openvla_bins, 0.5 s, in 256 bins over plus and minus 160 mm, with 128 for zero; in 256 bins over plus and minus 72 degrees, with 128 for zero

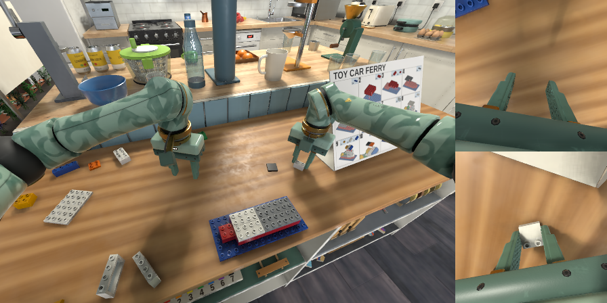R 238 33 581, 0 74 67, 78 42 -46, 31. L -114 56 485, 0 74 67, -98 -14 15, 48. Base. Head 10 42. Camera 435, 0 -74 -67

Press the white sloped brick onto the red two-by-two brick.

131 110 110 128 133 134 0 128 128 128 128 128 128 112 128 128 128 128 128
